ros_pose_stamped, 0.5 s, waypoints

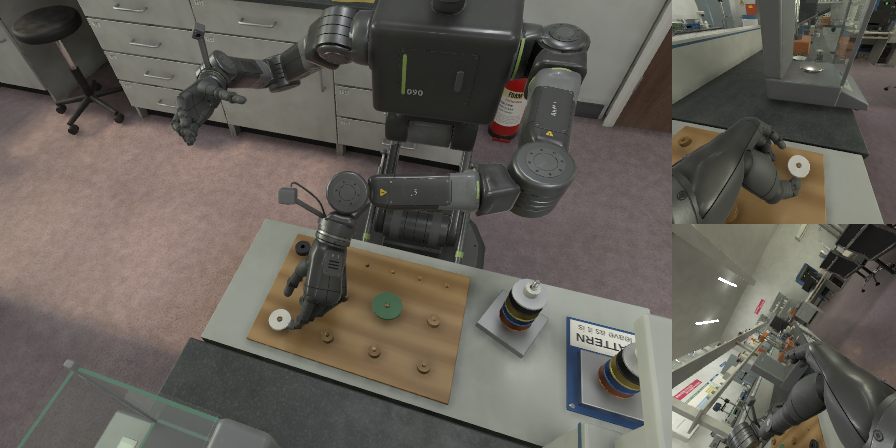R 378 -380 1044, 54 83 15, 83 -55 2, 96, tips 15 -12 123, 21 106 124, 4 106 125, -13 107 122, -28 104 102. L 634 -159 859, 28 -52 -81, -89 -46 -1, 31, tips 15 -14 124, 15 -78 125, 7 -43 74, -10 -40 66, -22 -39 59. Base. Camera 925 40 1513, -58 -21 -78, -28 96 -5
right_pose: {position: {x: 0.3780, y: -0.3805, z: 1.0440}, orientation: {x: -0.571, y: -0.317, z: -0.671, w: 0.352}}
right_gripper: {position: 0.0960}
right_thumb: {thumb_x: 0.0149, thumb_y: -0.0120, thumb_z: 0.1231}
right_index: {index_x: 0.0211, index_y: 0.1056, index_z: 0.1242}
right_middle: {middle_x: 0.0039, middle_y: 0.1063, middle_z: 0.1253}
right_ring: {ring_x: -0.0126, ring_y: 0.1067, ring_z: 0.1216}
right_little: {little_x: -0.0282, little_y: 0.1044, little_z: 0.1022}
left_pose: {position: {x: 0.6338, y: -0.1594, z: 0.8594}, orientation: {x: 0.811, y: -0.496, z: 0.267, w: 0.158}}
left_gripper: {position: 0.0313}
left_thumb: {thumb_x: 0.0152, thumb_y: -0.0145, thumb_z: 0.1240}
left_index: {index_x: 0.0150, index_y: -0.0783, index_z: 0.1249}
left_middle: {middle_x: 0.0066, middle_y: -0.0432, middle_z: 0.0741}
left_ring: {ring_x: -0.0098, ring_y: -0.0402, ring_z: 0.0658}
left_little: {little_x: -0.0217, little_y: -0.0391, little_z: 0.0591}
base: {forward: 0.0000, left: 0.0000, turn_left: 0.000}

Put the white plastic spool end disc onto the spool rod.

right_pose: {position: {x: 0.3780, y: -0.3808, z: 1.0440}, orientation: {x: -0.570, y: -0.317, z: -0.672, w: 0.352}}
left_pose: {position: {x: 0.6421, y: -0.1751, z: 0.8429}, orientation: {x: 0.810, y: -0.497, z: 0.270, w: 0.156}}
left_gripper: {position: 0.0304}
left_thumb: {thumb_x: 0.0152, thumb_y: -0.0160, thumb_z: 0.1240}
left_index: {index_x: 0.0150, index_y: -0.0774, index_z: 0.1249}
left_middle: {middle_x: 0.0066, middle_y: -0.0432, middle_z: 0.0742}
left_ring: {ring_x: -0.0099, ring_y: -0.0402, ring_z: 0.0659}
left_little: {little_x: -0.0212, little_y: -0.0393, little_z: 0.0588}
base: {forward: 0.0000, left: 0.0001, turn_left: 0.000}
